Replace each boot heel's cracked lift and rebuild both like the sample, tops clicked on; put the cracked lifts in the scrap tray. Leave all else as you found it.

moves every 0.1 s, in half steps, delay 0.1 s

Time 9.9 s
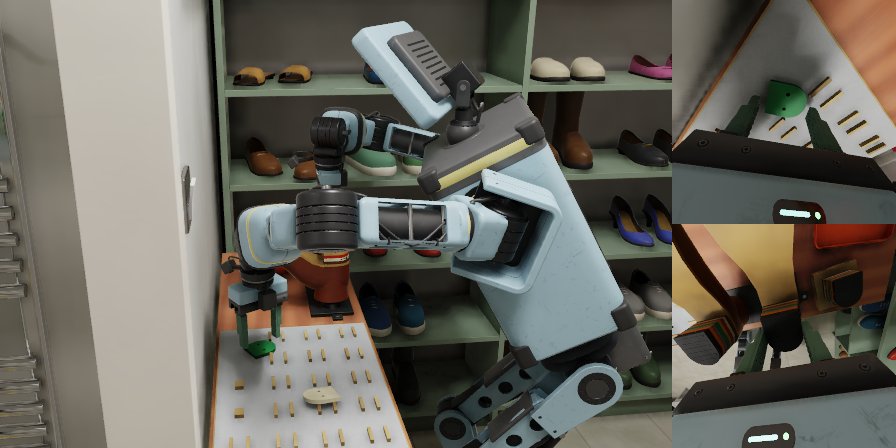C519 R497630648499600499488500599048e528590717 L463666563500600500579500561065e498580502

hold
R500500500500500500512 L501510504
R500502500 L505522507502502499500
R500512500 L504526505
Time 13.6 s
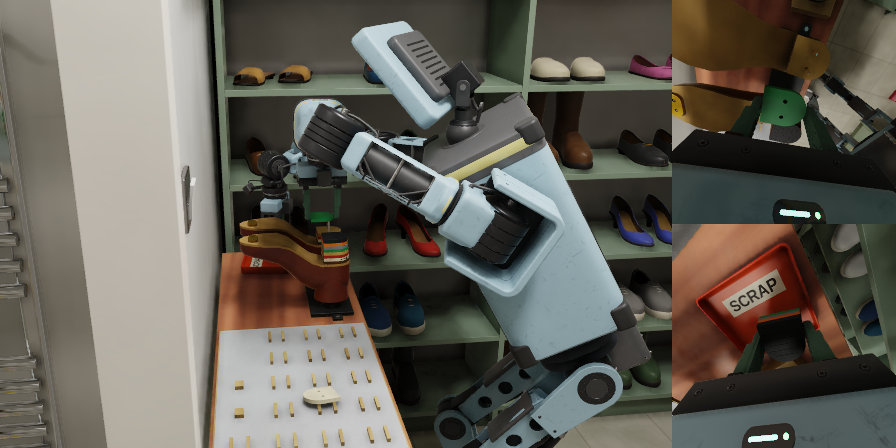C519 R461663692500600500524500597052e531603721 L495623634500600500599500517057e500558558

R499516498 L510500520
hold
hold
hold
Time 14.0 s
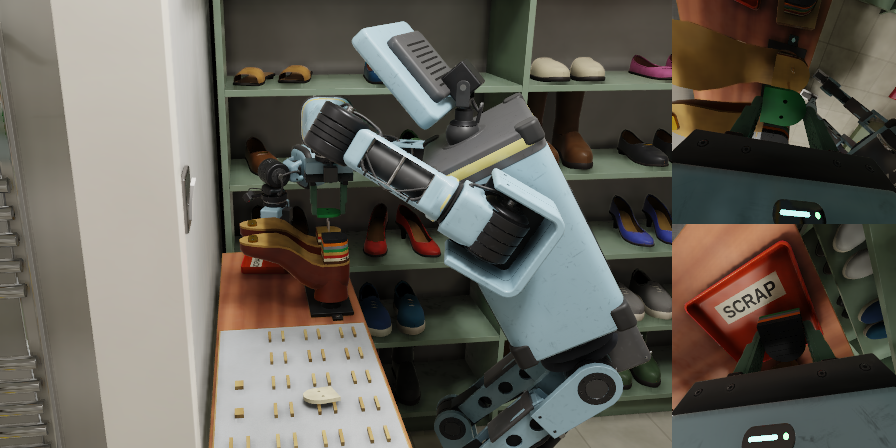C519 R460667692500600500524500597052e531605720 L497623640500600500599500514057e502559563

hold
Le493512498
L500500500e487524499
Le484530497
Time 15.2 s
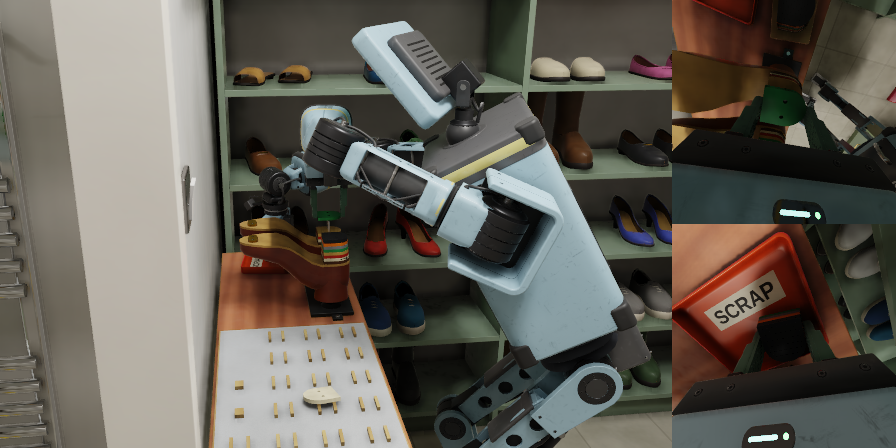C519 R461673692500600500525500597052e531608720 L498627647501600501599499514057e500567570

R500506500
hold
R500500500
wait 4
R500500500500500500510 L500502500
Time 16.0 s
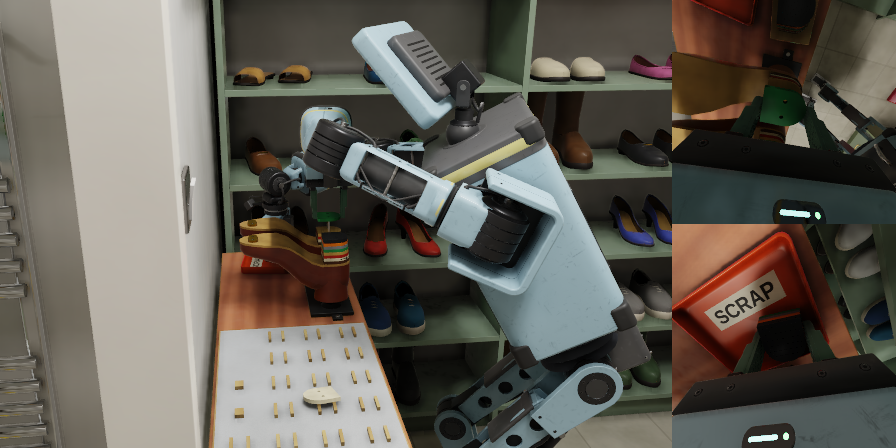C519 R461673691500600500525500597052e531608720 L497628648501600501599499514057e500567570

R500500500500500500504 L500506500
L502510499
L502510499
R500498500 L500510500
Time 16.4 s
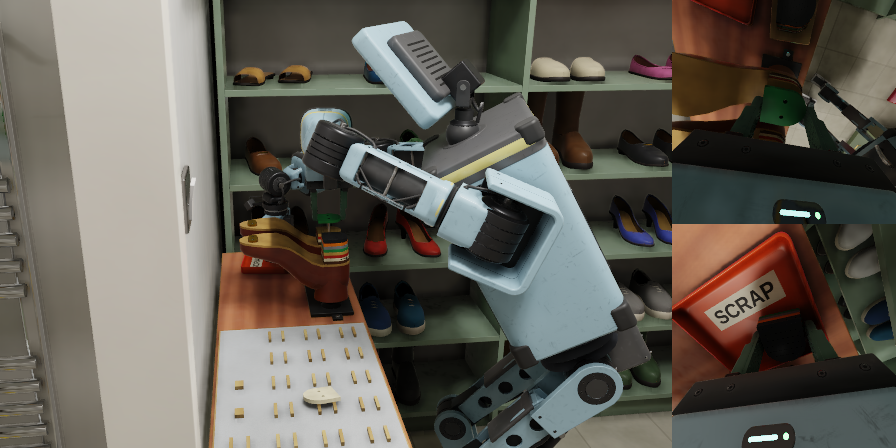C519 R461673691500600500525500597056e531608720 L498629648501600501599499514057e500568570

R500494500 L500512500
R500492500 L500512500
R500490500 L500510500
L500510500
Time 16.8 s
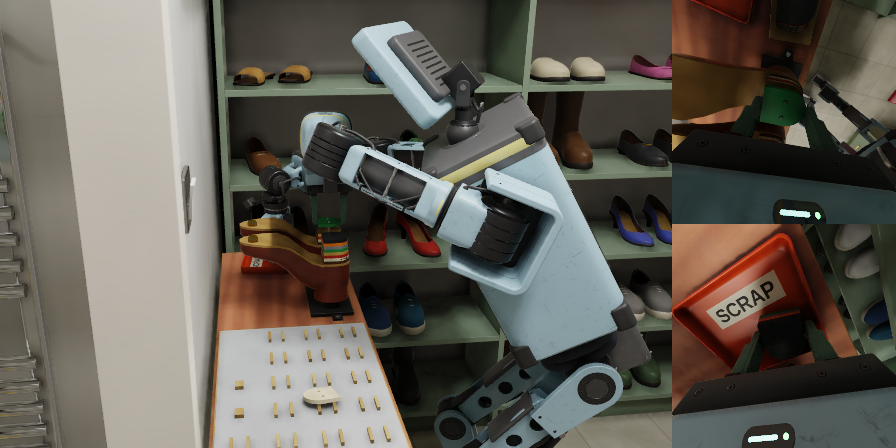C519 R461671691500600500525500597056e532607720 L498631648501600501599499514057e500569570

L500510500
R502500499 L500510500
L500510500
L500510500
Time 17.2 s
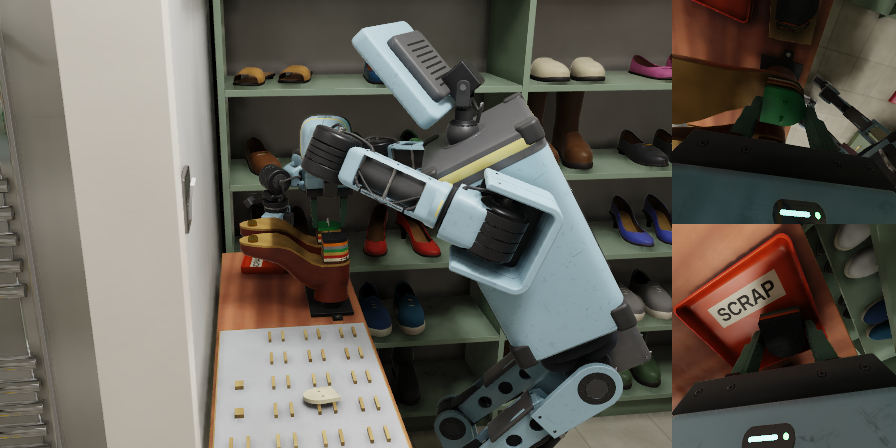C519 R461671691500600500525500597056e532607720 L498634648501600501599499514057e499570570

L500510500
L500508500
hold
hold
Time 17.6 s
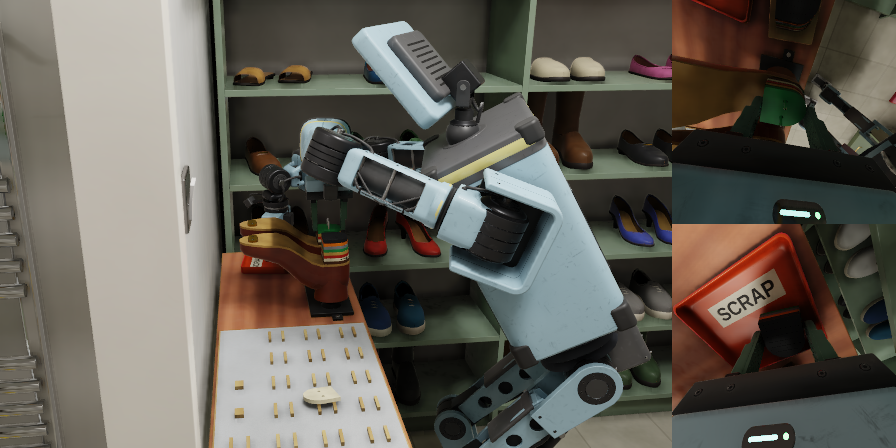C519 R461671691500600500525500597056e532607720 L498635648501600501599499514057e499571571

R498500501500500500460 L500502500500500500510
R498500501500500500460 L500502500500500500506
R500500500500500500460
R500500500500500500490
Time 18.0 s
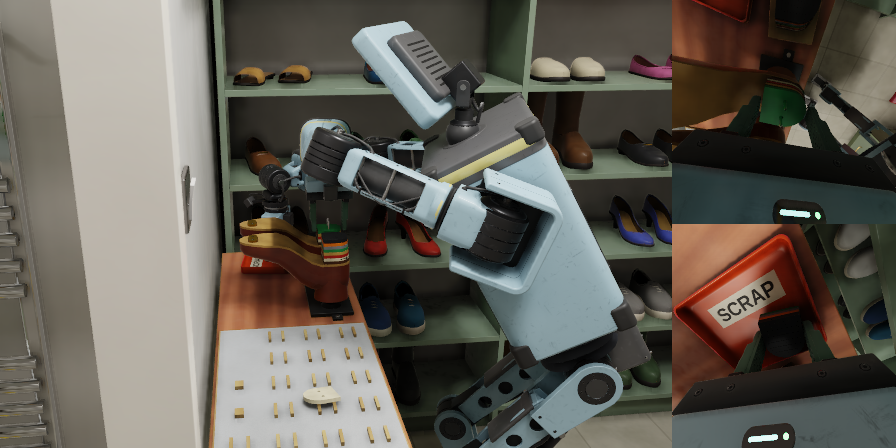C519 R461671691500600500525500597051e531607720 L498636648501600501599499514063e499571571

R500492500500500500490 L500488500
R500480500500500500490 L500470500
R501462497 L500450494500502500500
R504446494 L499434481500504500500
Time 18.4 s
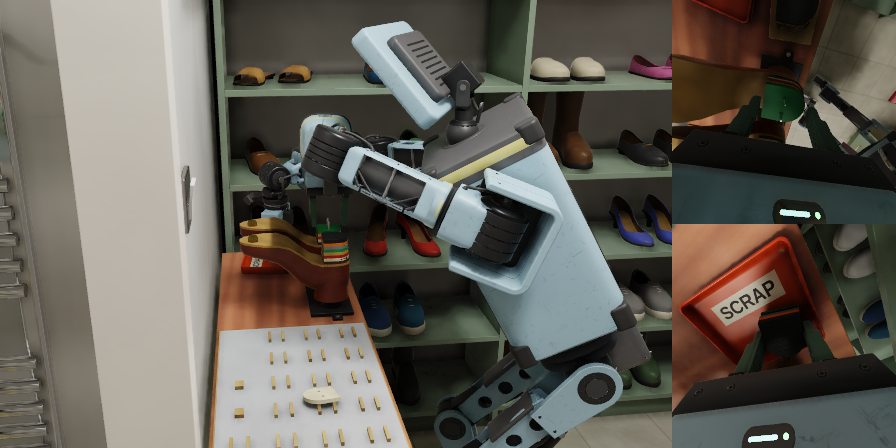C519 R461668691500600500525500597051e532606720 L498631647501600501599499514063e499570570

R512430487500496500500 L500442453499512498500
R521418475500490500500 L500470419499522496500
R527414464500486500500 L498494396496530495500
R532412458500486500500 L498500390496532495500e481496398
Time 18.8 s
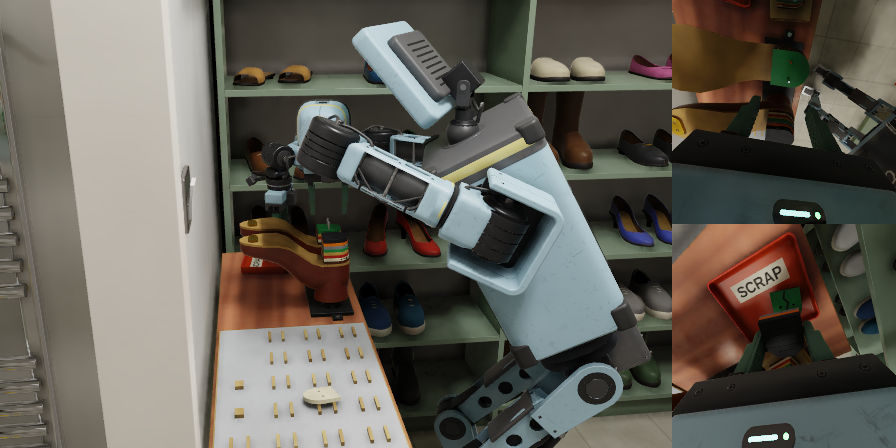C519 R464652687500600500520500598051e533600722 L497622634502600500600498501063e498565560

R537414456500486500500 L500500389499530496500
R541418451500484500500 L500500389499530496500
R545428443499484498500 L500502389496530495500
R551436436499484498500e495464491 L499502387496532495500
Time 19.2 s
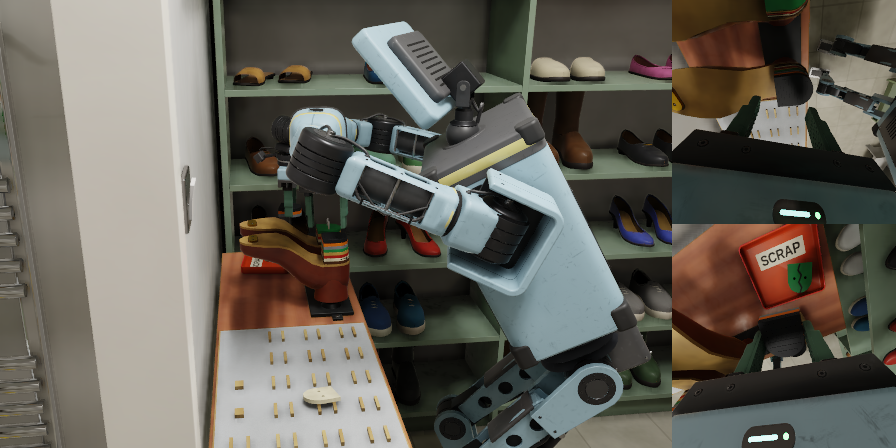C519 R473633677499600500508500600051e534593723 L497622610504600498597495478063e495565537

R556448432500484500500 L498506390496532495500
R560460427500484500500 L500510391496532495500e517518402
R563472423499486498500 L500518391496532495500e522524404
R561480424500486500500 L498524392496532495500e527528407
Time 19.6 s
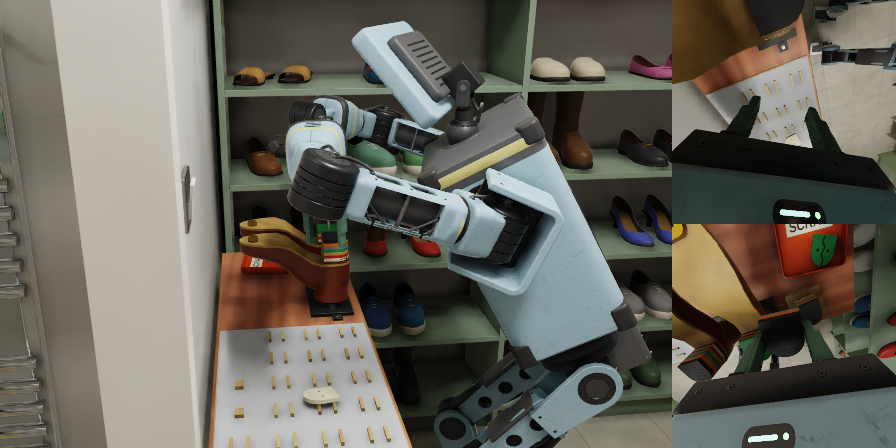C519 R485623662499600500496500600051e532586721 L497623586507600494589492455063e497569515

R552496434500488500500 L497532394496532495500e531534412
R541514451499492498500 L497540399497532497500e537534416
R525526469499494498500 L498548403495532498500
R510528486 L499554404495530498500
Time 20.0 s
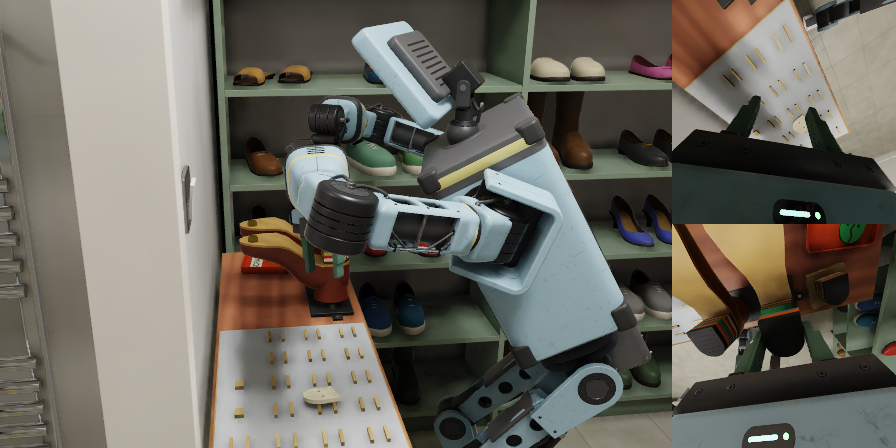C519 R496623649499600500488500599051e529585717 L496631563507599491575488435063e504576494

R502522495 L498560409495530498500
L498564413495530498500
L498566413496530500500
L498566413496530500500e557532447
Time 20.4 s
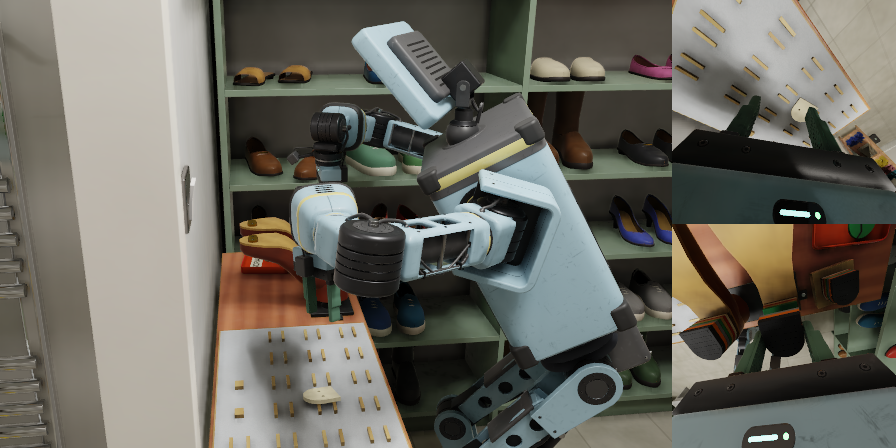C519 R497627648499600500488500599051e528587716 L496645543506599486558485420063e514586479

L497566418496530500500e557528453
L497562422496528500500e554526461
L499552434496524500500
L500536453497518499500
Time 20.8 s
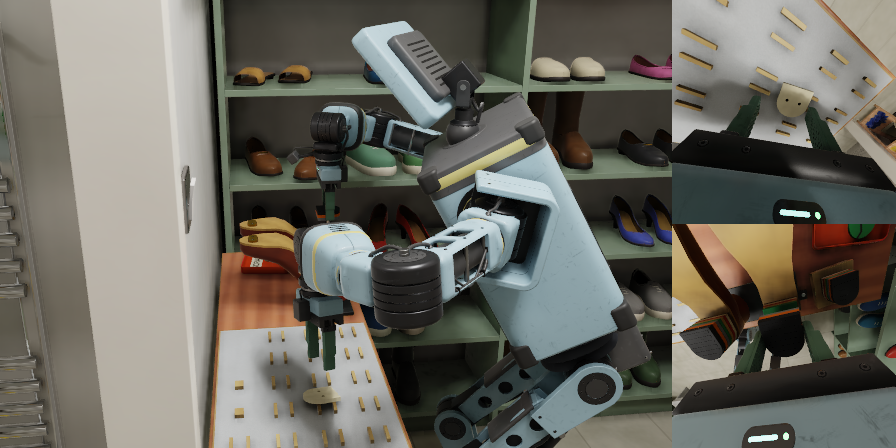C519 R497627648499600500488500599051e528587716 L495659525503598482540482410063e527593468

L498522473497510499500
hold
hold
hold
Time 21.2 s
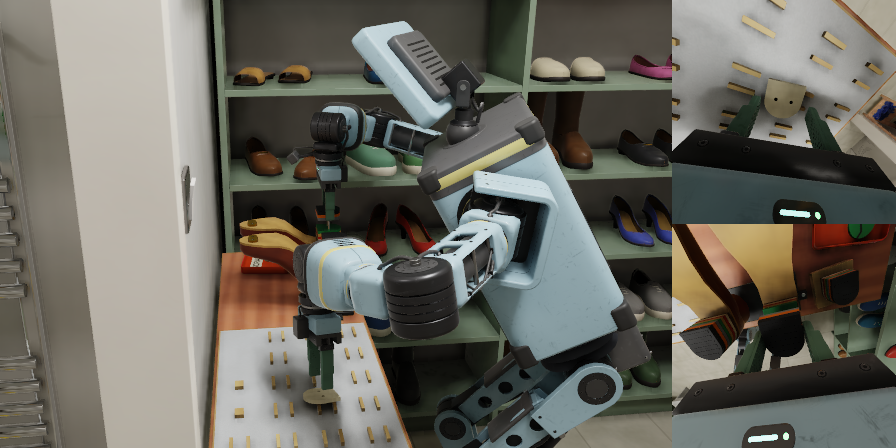C519 R497627648499600500488500599051e528587716 L495663520503598480533480408063e531595465

hold
R500502500
R500506500 L500500500
R498510501
R498510501
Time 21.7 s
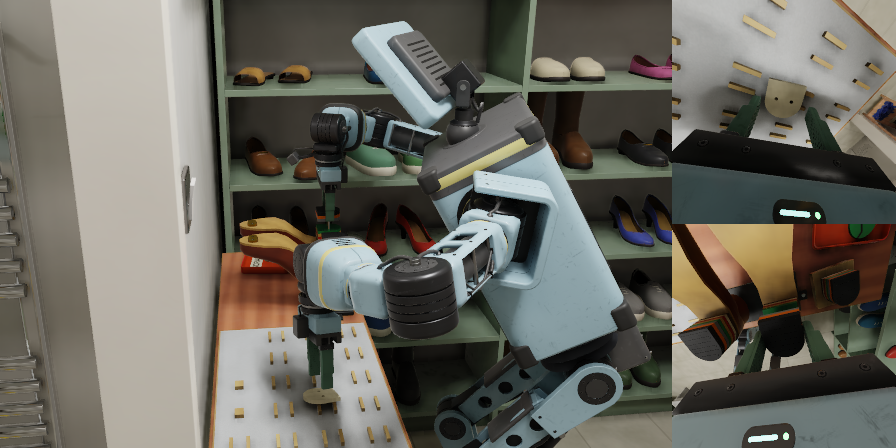C519 R497628648499600500488500599051e528587716 L495663520503598480534480408063e531595465

R500510500
R502510499
R500510500
R500510500
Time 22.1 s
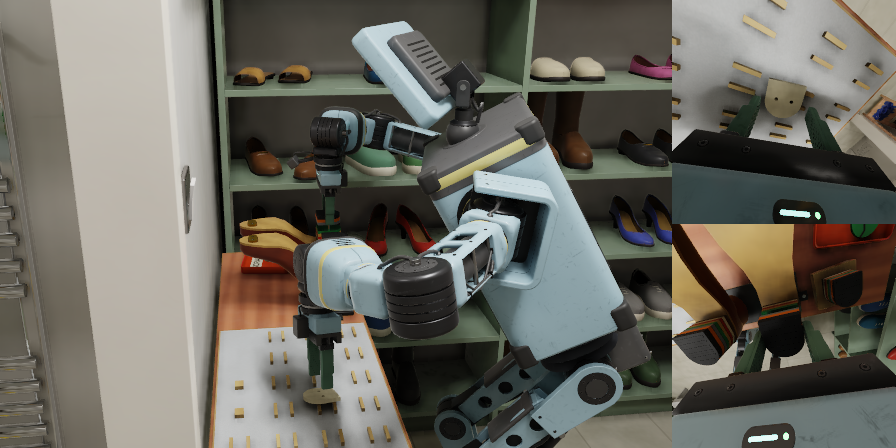C519 R497630648499600500488500599051e528588717 L495663520503598480534480408063e531595465

R501510502
R501510502
R500510500
R500510500
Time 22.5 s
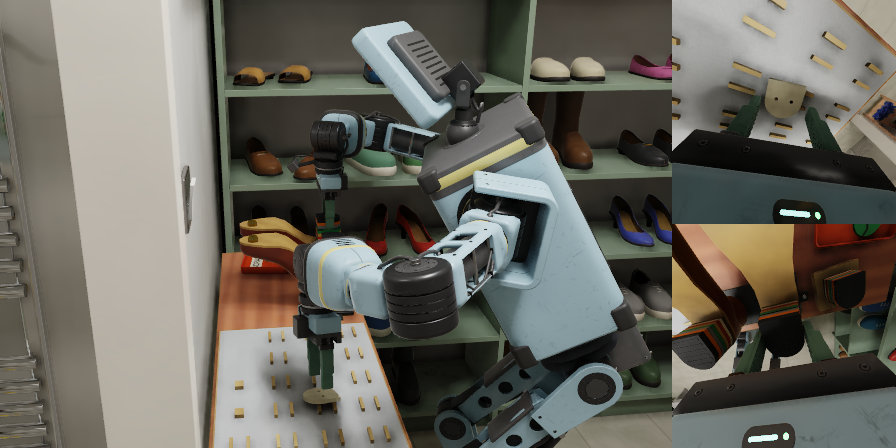C519 R497632648499600500488500599051e528590717 L495663520503598480534480408063e531595465

R500508500
hold
hold
R500500500
hold
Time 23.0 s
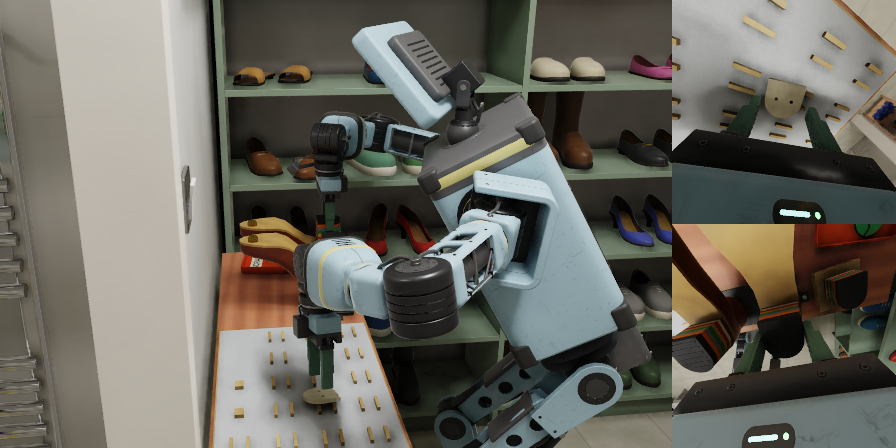C519 R497633648499600500488500599051e528590717 L495663520503598480534480408063e531595465

hold
hold
R500500500500500500510
R500500500500500500506
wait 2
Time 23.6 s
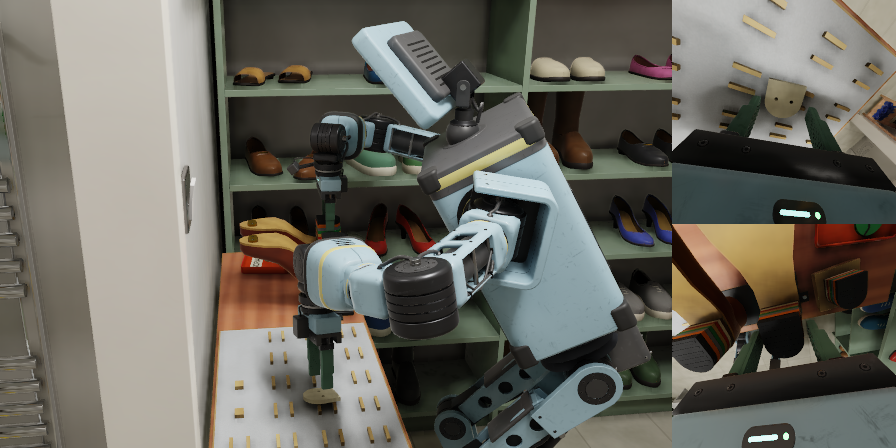C519 R497633648499600500488500599060e528590717 L495663520503598480534480408063e531595465

R500498500
R500490500
R500484500
R500484500
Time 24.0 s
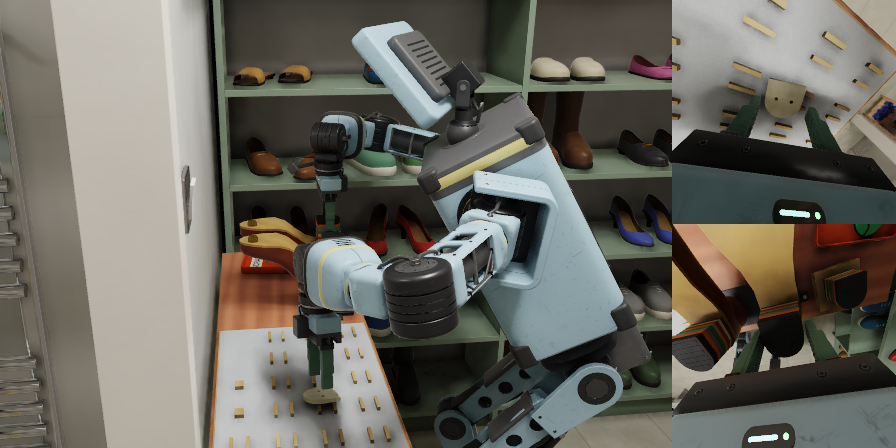C519 R497632648499600500488500599057e528590717 L495663520503598480534480408063e531595465

R500486500
hold
hold
hold
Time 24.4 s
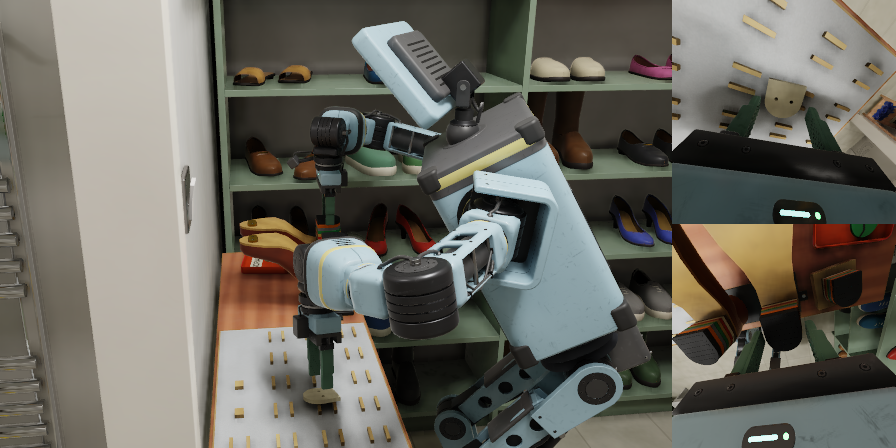C519 R497630648499600500488500599057e528589717 L495663520503598480534480408063e531595465

R500500500500500500460
R500500500500500500460
R500500500500500500460
R500500500500500500490
R500502500500500500490
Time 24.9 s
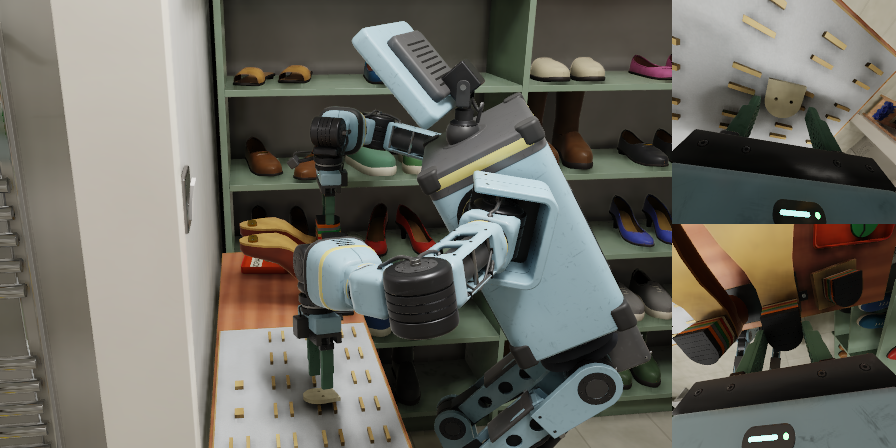C519 R497630648499600500488500599048e528589717 L495663520503598480534480408063e531595465

R500506500500500500490
R500512500500498500500
R500518500 L500500500
R500524500
R500530500
R501532502
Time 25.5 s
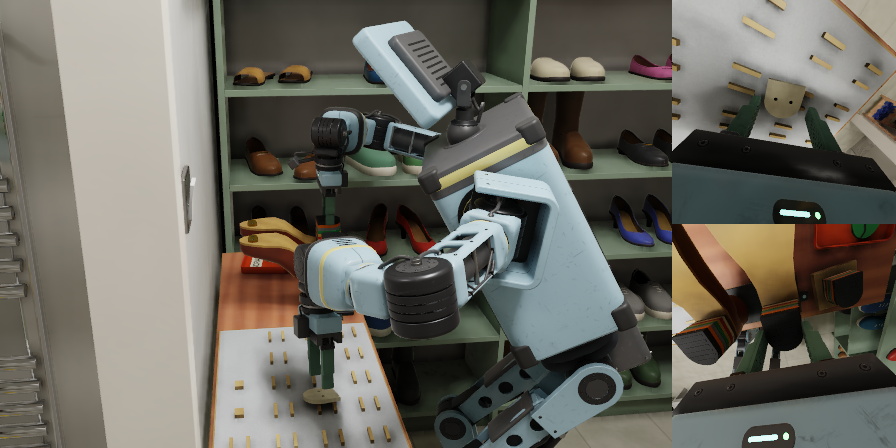C519 R497630648499600500487500599048e528589717 L495663520503598480534481408063e531595465

hold
hold
R501522502
R501512502
R501504502
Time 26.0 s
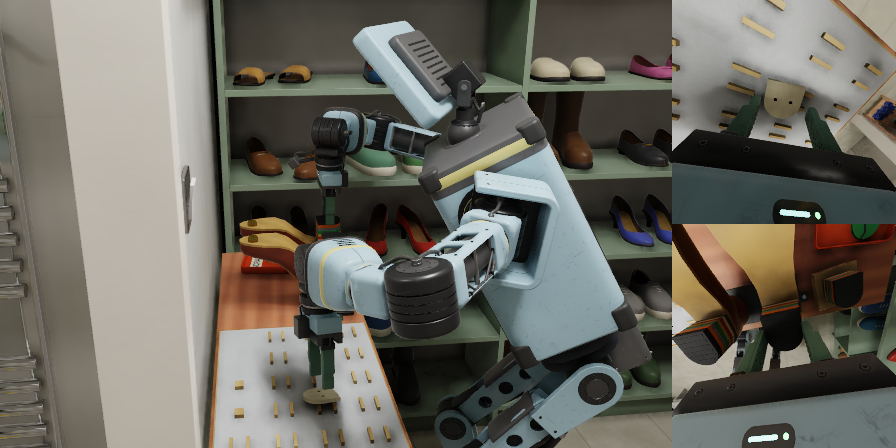C519 R497630648498600500487500599048e528589717 L495663520503598480534481408063e531595465

R500496500
R500494500500500500500
hold
hold
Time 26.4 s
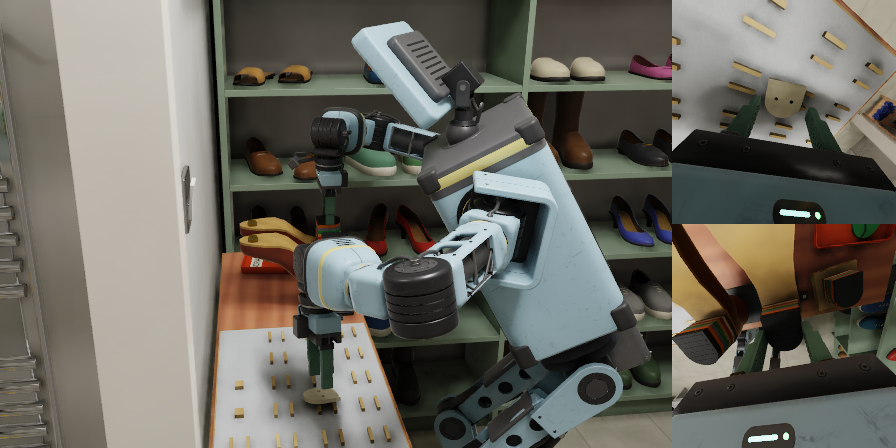C519 R497630648499600500487500599048e528589717 L495663520503598480534480408063e531595465

R500500500
hold
hold
hold
R500500500500500500518
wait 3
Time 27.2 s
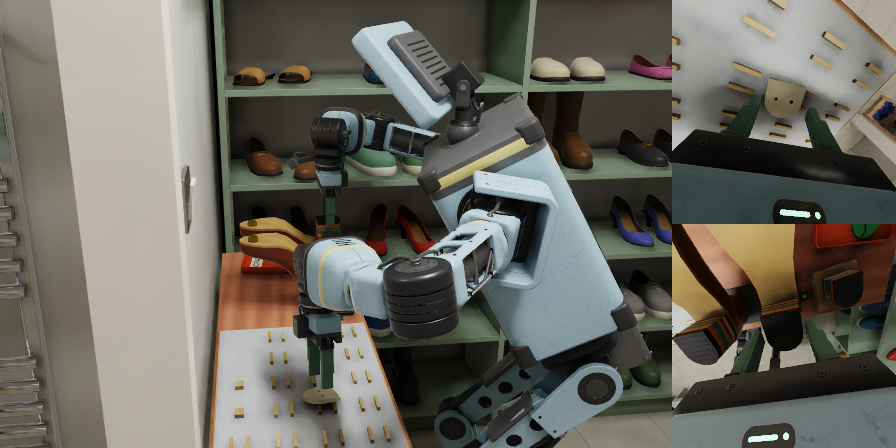C519 R497630648499600500487500599065e528589717 L495663520503598480534480408063e531595465

R502492499
R501474497
R502464482
R507472449
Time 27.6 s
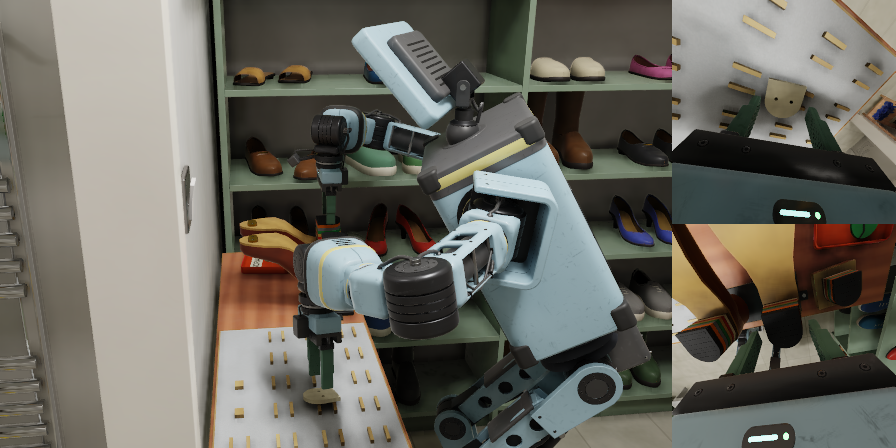C519 R497627647499600500487500599066e528588716 L495663520503598480534480408063e531595465

R510486417
R513494402500502500500
R514502401e456484422
R512514412
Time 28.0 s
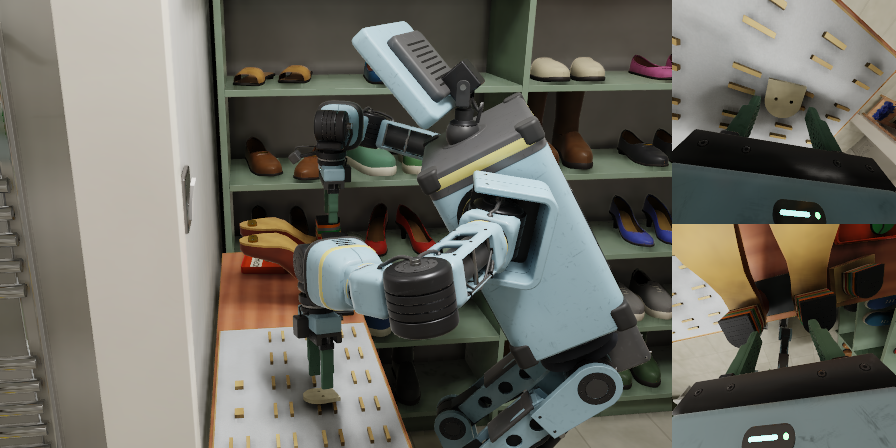C519 R499623632499600500487500599066e520585704 L495663520503598480534480408063e531595465

R509524433
R506532464
R503530490
R501516502
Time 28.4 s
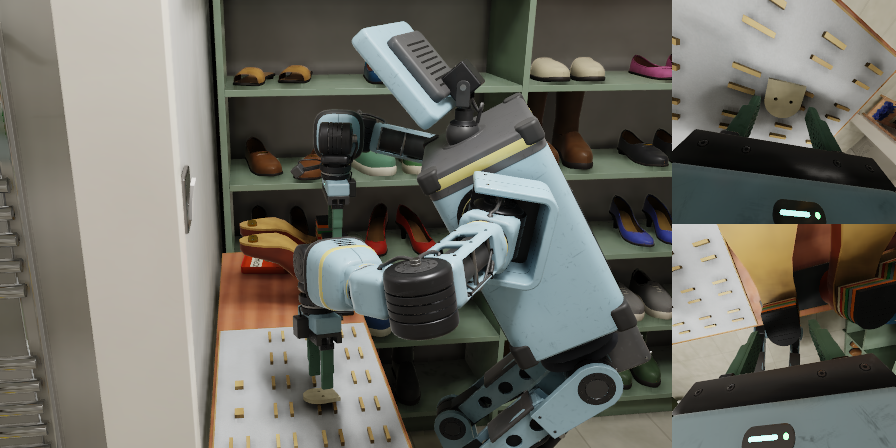C519 R501628617499600500488500599066e514585692 L495663520503598480534480408063e531595465

hold
hold
R500500500500500500460
R500500500500500500460
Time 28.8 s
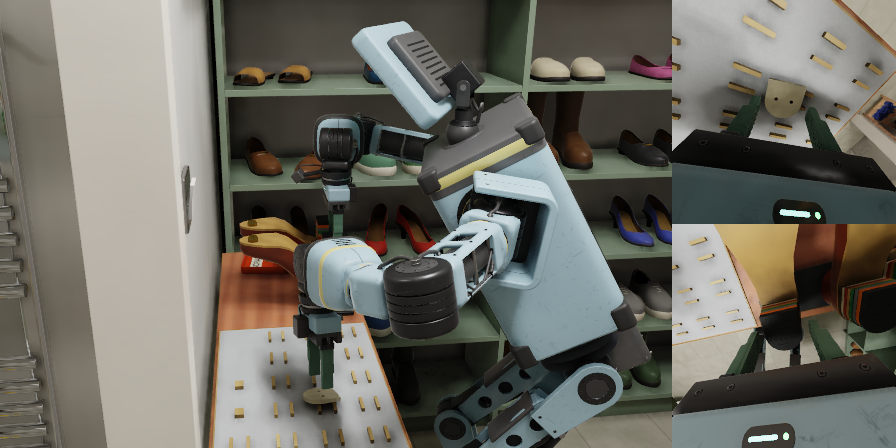C519 R501630617499600499488500599066e514586692 L495663520503598480534481408063e531595465

R500500500500500500460
R501500502500500500490
R501500502500500500490
R500494500500500500490
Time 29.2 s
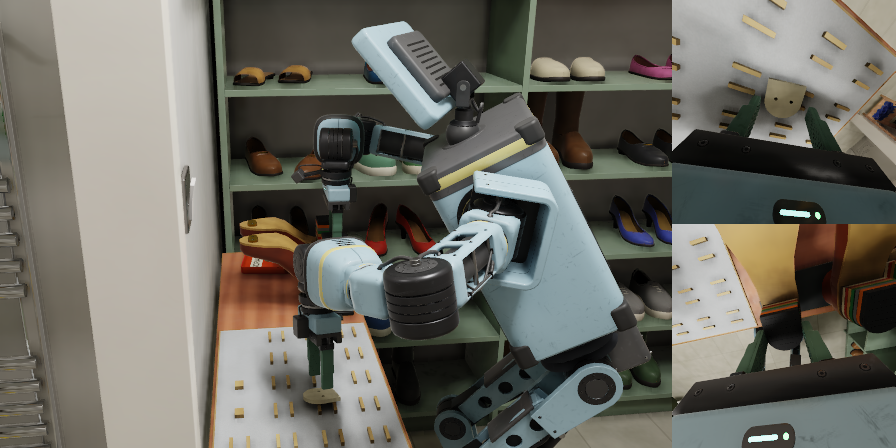C519 R501630617499600499488501599048e514586692 L495663520503598480534481408063e531595465

R500486500
R500476500
R500478500
R500494500
R500510500
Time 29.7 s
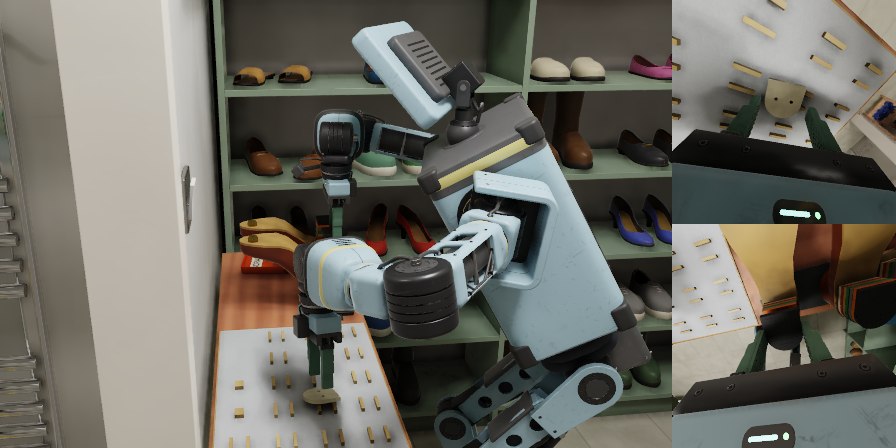C519 R501626617499600499488501599048e514584692 L495663520503598480534481408063e531595465

R500518500
R500516500
R500510500
hold
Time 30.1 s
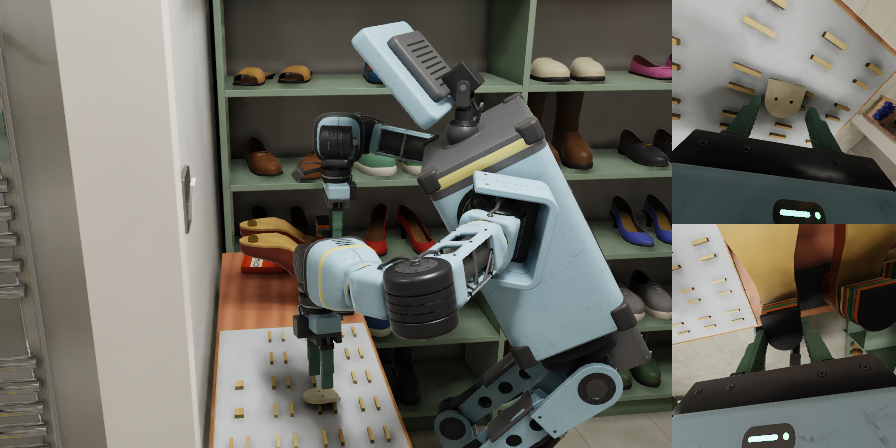C519 R501629617499600499488501599048e514586692 L495663520503598480534480408063e531595465

hold
R500500500500500500516 L501510497
R500502500 L502522495
R500512500 L500524494
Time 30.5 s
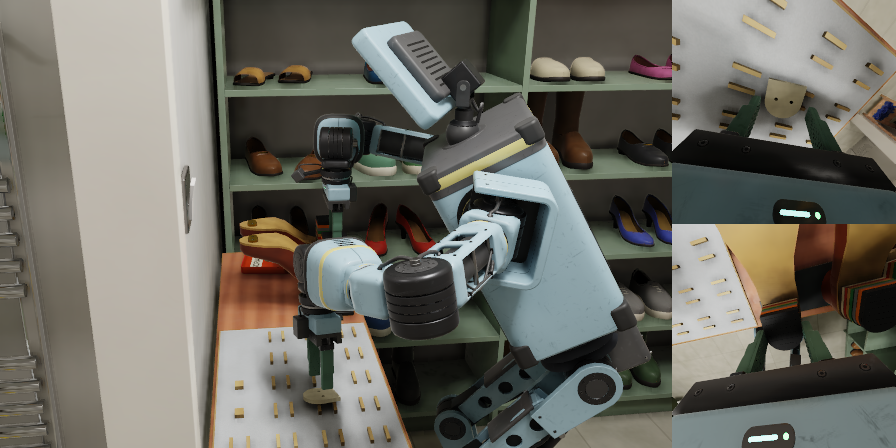C519 R501629617499600499488501599049e514586692 L495664520503598480534480408063e531595465

R500524500 L500522494
R498536501 L500518496
R498542501 L501516497
R500538500
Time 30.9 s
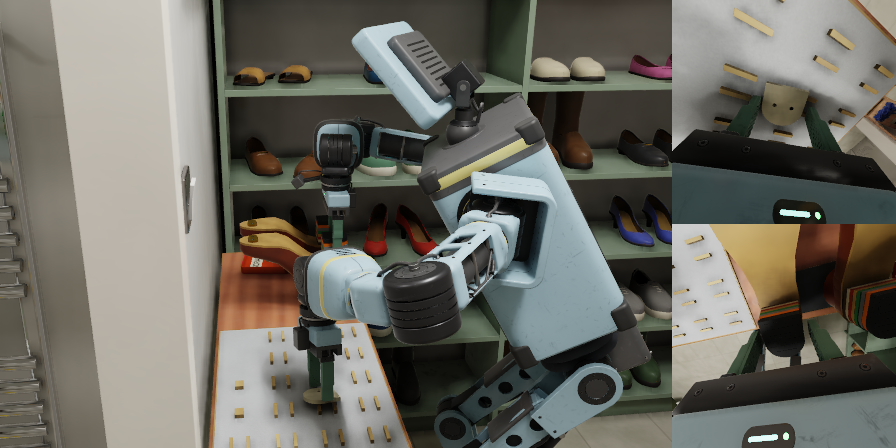C519 R501634617499600499488501599064e514589692 L495669519503598480534481408063e532597465

R500528500
R500512500
hold
hold
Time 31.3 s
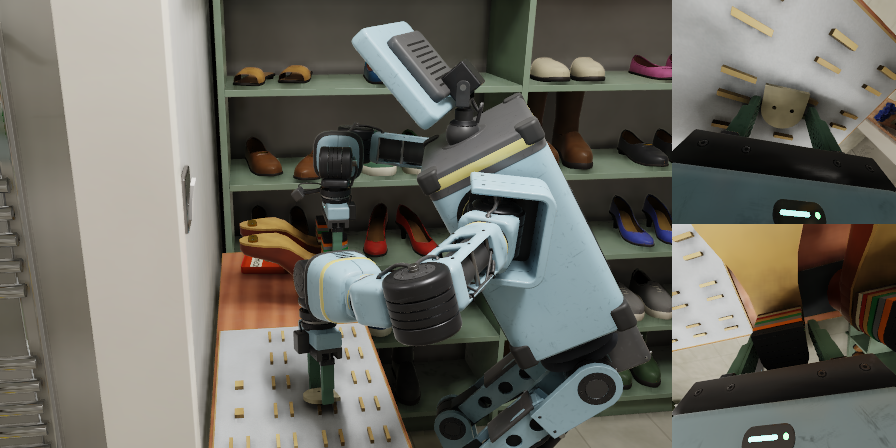C519 R501640617499600499488501599064e513592693 L495670519503598480534481408063e532597465

R500500500500500500460 L500500500502500499460
R500500500500500500460 L500500500502500499460
R500500500500500500460 L500500500500500500460
R500500500500500500490 L500500500500500500490
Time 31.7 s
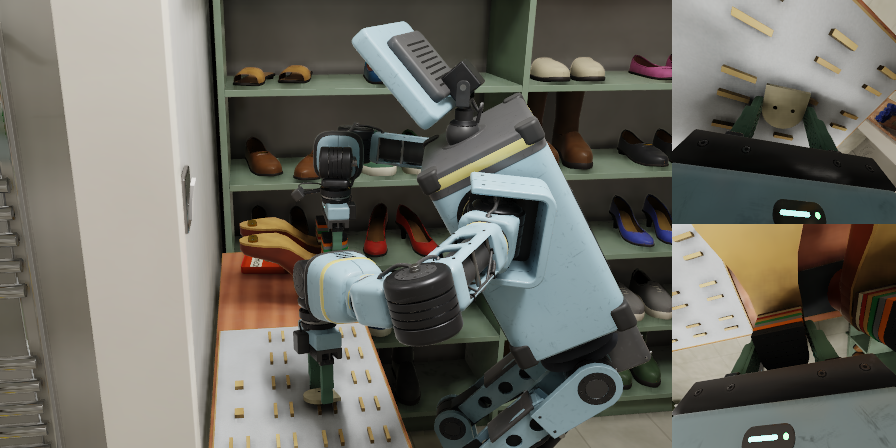C519 R501640617499600499488501599057e513592693 L495670519503598481534481408057e532597465

R500492500500500500490 L501492502500500500490
R500478500500500500490 L500474506500500500490
R500464500e501474497 L500460517501492502500
R500452500e502468499 L500456530499476503500
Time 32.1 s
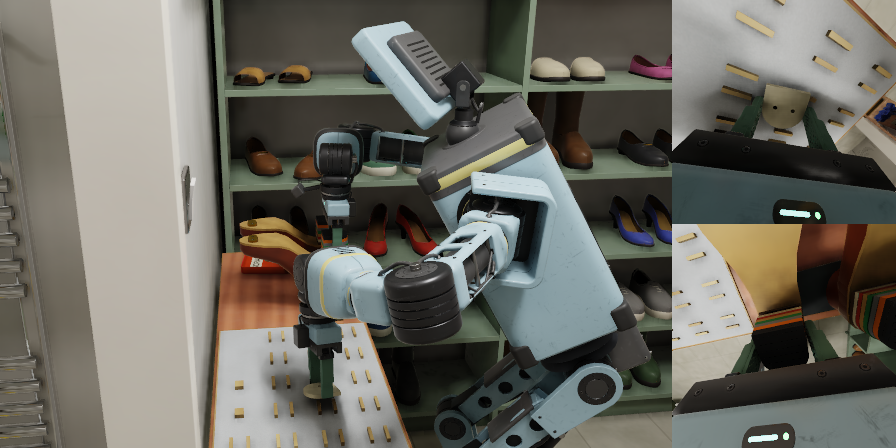C519 R501637617499600499488501599057e513591693 L495666520503598481534481408057e532597465

R500444500e502466495 L503458544499456503500e463482522
R498442501 L506460562500436504500e452478531
R488446513 L507462570501426508500e447478541
R472460534 L508466574499422509500
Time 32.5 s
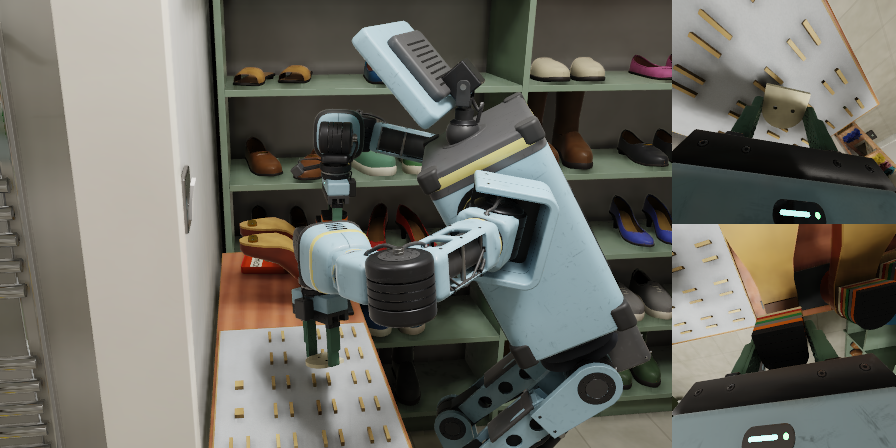C519 R501626617499600499488501599057e514584692 L496657531506598482567483428057e525593469

R454468555500502500500 L507462576501420508500
R440486573500504500500e527472545 L508464574500420506500
R431496583500504500500e529480549 L506464574500420506500e457474544
R429498586500504500500e522502541 L506462574501420508500e460468549
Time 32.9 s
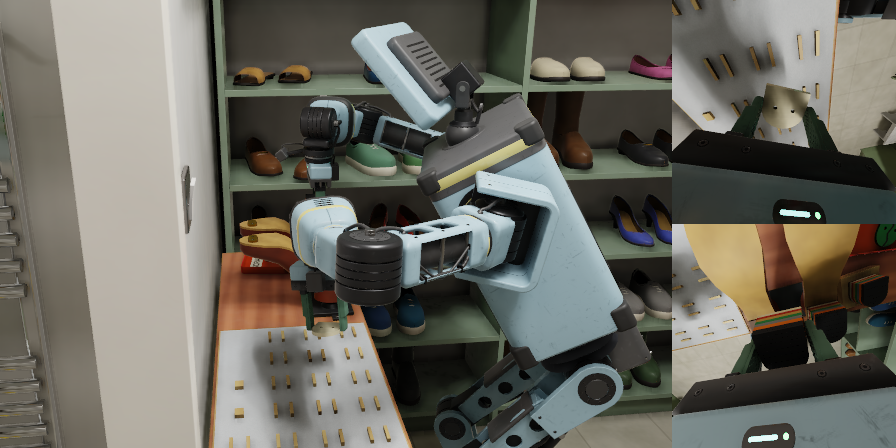C519 R489621631499600499490501599057e518580699 L498649547510599487597487479057e514589479

R429500586e516508532 L506462574499422509500e463468550
R429502584502502499500 L506464574499422509500e465472549
R431500583 L506464574501420508500e470468552
R431500585500504500500 L506464574501420508500
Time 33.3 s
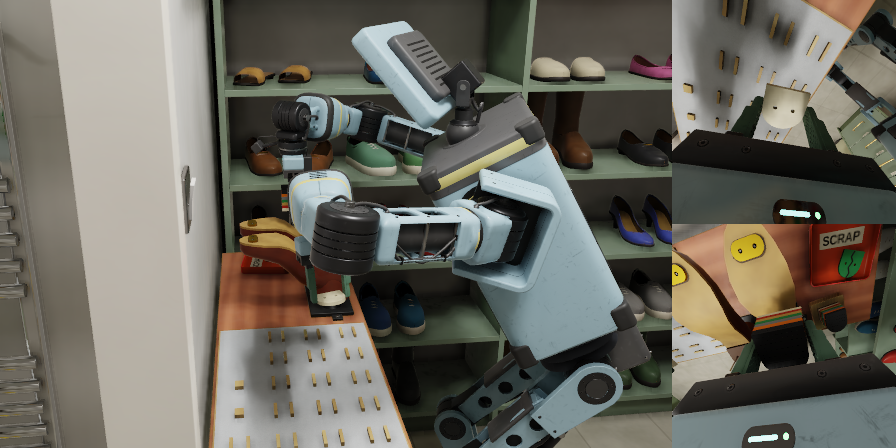C519 R474620649500600500491500600057e522581707 L499640564509599492593494537057e505582490

R431508583 L504462573500420506500
R432520581501504502500 L504462573501420508500
R436538575501506502500 L504464573501420508500e484456561
R443560566 L506464574501422508500e488450566
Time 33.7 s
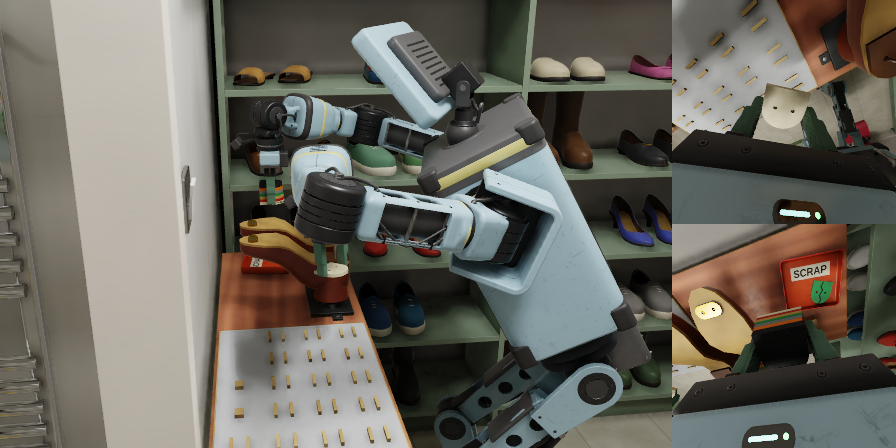C519 R459624668500600499494501600057e522583708 L501632580506600498555498583057e500575503

R456580553503504501500 L505464571500422506500e493452567
R468594535 L503466565500428506500
R481604518500502500500 L503472554500440506500
R491604505500504500500 L504480539500456504500
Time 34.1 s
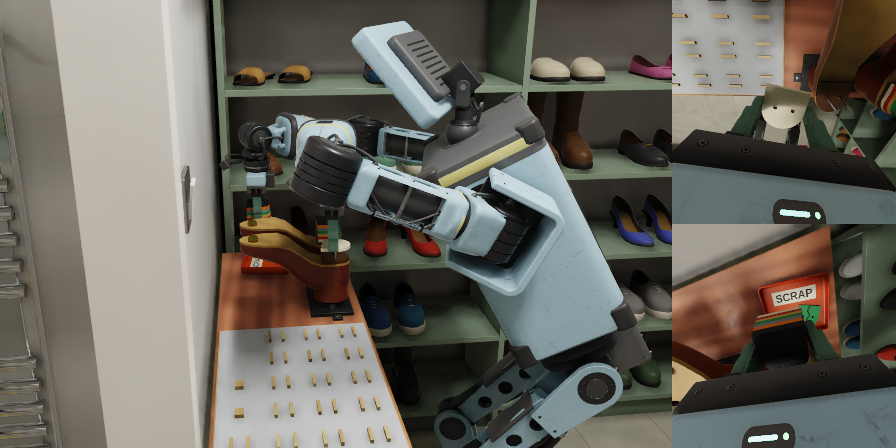C519 R450642678500600500497500600057e521591708 L502625595502600500503500600057e498564517

R498596501 L502488523501474502500
R499582498 L499494509501490502500
R501562497
R502542499 L501500497500500500500
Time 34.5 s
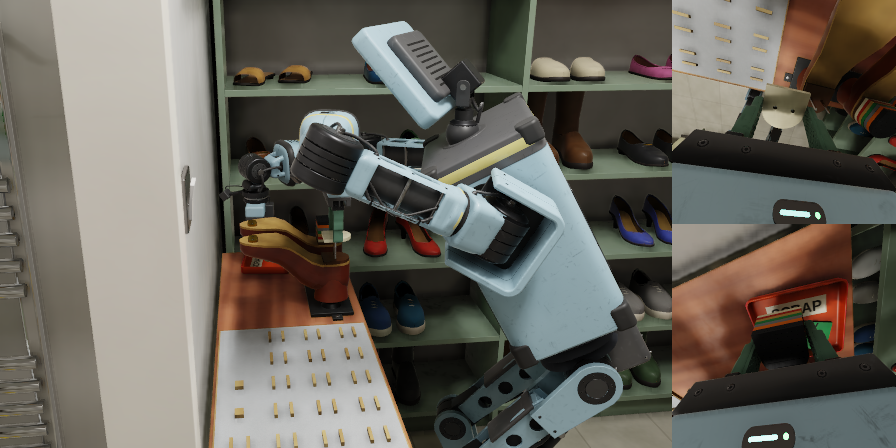C519 R449662679501600500499500600057e521601707 L502622600500600500486500599057e498560523

R500524500
L500500500
hold
hold
